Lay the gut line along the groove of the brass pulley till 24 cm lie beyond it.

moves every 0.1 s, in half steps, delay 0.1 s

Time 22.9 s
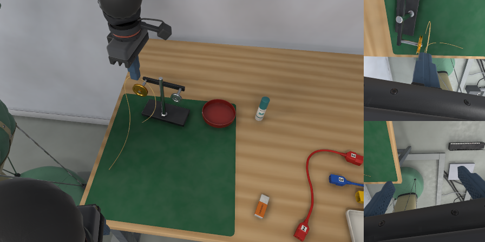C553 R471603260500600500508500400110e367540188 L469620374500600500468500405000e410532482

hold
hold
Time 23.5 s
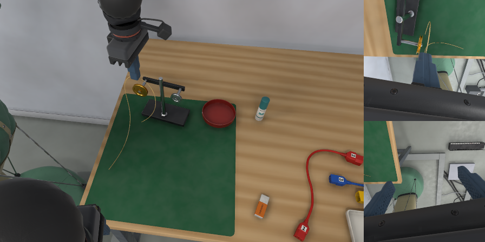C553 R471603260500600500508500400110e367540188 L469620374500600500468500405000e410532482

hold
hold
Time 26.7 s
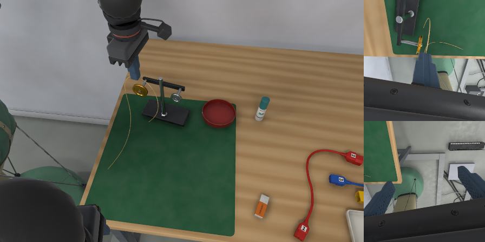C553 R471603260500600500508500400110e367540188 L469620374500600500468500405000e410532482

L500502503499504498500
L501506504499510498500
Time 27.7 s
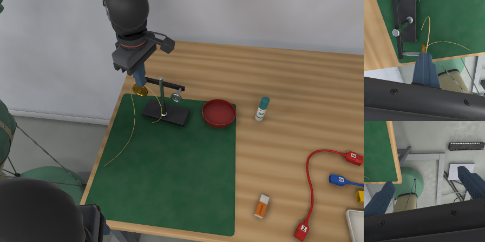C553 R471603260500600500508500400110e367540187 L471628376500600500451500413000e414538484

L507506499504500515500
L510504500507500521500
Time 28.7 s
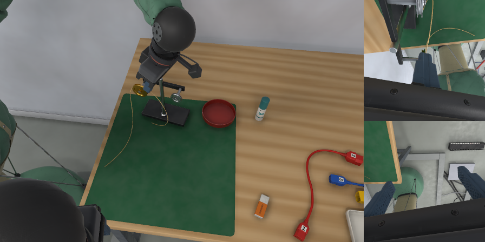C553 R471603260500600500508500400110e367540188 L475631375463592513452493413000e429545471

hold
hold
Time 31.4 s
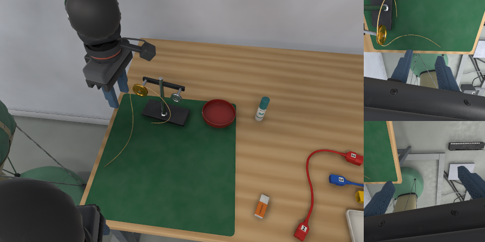C553 R471603260500600500508500400110e368540188 L462617353500600500468500405040e413524465

hold
hold
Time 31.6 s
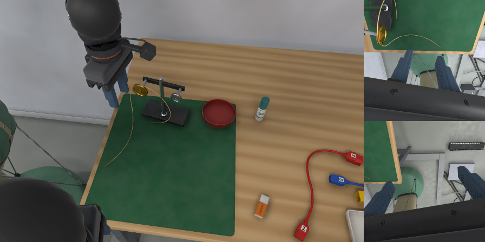C553 R471603260500600500508500400110e368540188 L462617354500600500468500405040e413524465

hold
hold
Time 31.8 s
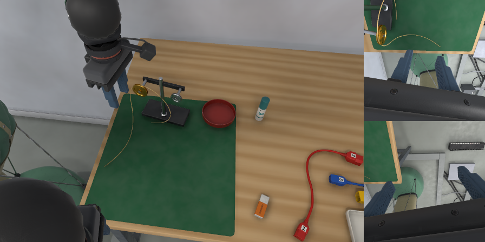C553 R471603260500600500508500400110e367540188 L462617353500600500468500405040e413524465

hold
hold
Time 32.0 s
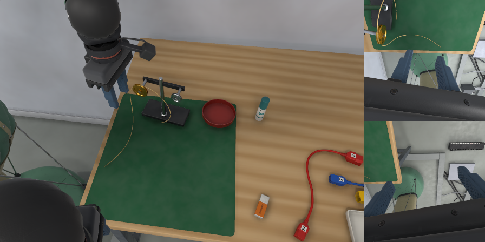C553 R471603260500600500508500400110e367540188 L462617353500600500467500405040e413524465

hold
hold
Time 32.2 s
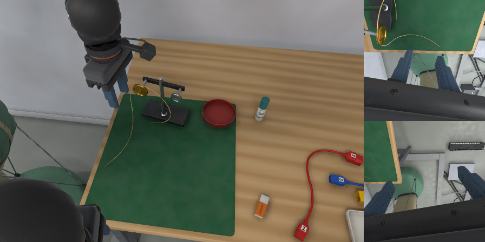C553 R471603260500600500508500400110e367540188 L462617353500600500467500405040e413524465

done
